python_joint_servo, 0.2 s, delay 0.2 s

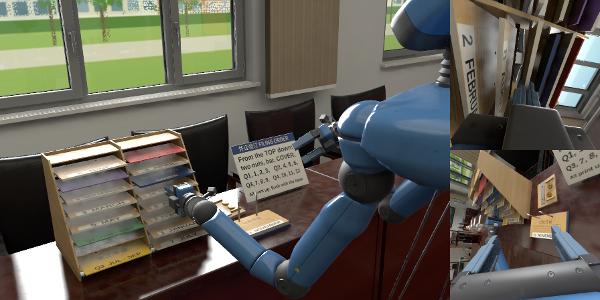R joints 4 32 121 50 -105 -150, 589 -87 1031, 49 70 -51, 25 -68 -69, 94. L joints 15 23 92 33 -29 60, 766 343 945, 100 0 0, 0 0 100, 5. Torso joints 501. Base. Camera -483 953 1509, 79 -53 -30, -57 -82 -3
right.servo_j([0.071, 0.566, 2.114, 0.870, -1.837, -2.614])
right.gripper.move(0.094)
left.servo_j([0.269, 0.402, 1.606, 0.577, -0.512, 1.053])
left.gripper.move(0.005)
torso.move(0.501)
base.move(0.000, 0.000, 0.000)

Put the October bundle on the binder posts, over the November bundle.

right.servo_j([0.071, 0.566, 2.114, 0.871, -1.837, -2.614])
left.servo_j([0.303, 0.264, 1.817, 0.571, -0.588, 1.079])
left.gripper.move(0.000)
